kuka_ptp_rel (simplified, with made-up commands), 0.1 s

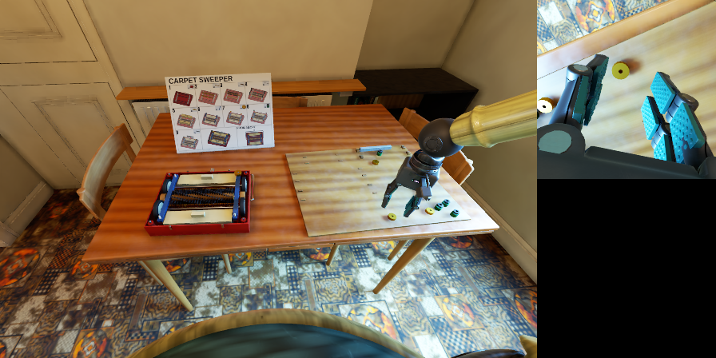R joints 169 44 -14 131 -63 -43 68, 495 -456 854, 1 2 -100, 65 76 2, 50. Torso joints 521. Base. Head -9 44. Camera 131 -14 1373, 71 -10 -70, -15 -99 0

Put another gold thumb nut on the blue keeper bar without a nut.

PTP_REL {A1 -0.27, A2 -0.32, A3 -0.17, A4 0.05, A5 0.15, A6 0.63, A7 -0.14}
